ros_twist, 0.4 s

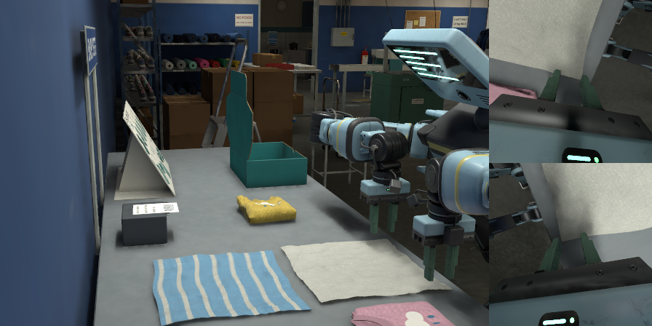R 326 -123 42, 0 0 -100, 100 0 0, 36. L 331 132 38, 0 0 -100, -100 1 0, 36. Base. Camera 944 1000 515, -22 -94 -24, -97 23 0

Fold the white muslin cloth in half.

right_twist: {linear: {x: 0.010, y: 0.000, z: -0.065}, angular: {x: 0.03, y: 0.00, z: 0.00}}
right_gripper: {position: 0.036}
left_twist: {linear: {x: 0.002, y: 0.002, z: -0.063}, angular: {x: 0.00, y: 0.00, z: 0.00}}
left_gripper: {position: 0.036}
cmd_vel: {linear: {x: 0.000, y: 0.000}, angular: {z: 0.000}}
